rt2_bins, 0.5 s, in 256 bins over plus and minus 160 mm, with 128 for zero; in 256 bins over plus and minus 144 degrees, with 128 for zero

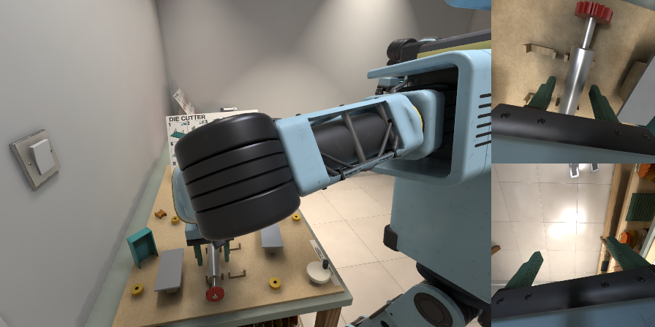R 382 -202 1144, 0 0 -100, 0 100 0, 110. L 214 567 878, 0 0 -100, 24 97 0, 58. Base. Camera -222 646 1359, 83 -34 -43, -39 -92 -3

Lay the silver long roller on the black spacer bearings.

0 128 128 128 128 128 128 0 128 128 127 128 128 128 211 128 128 128
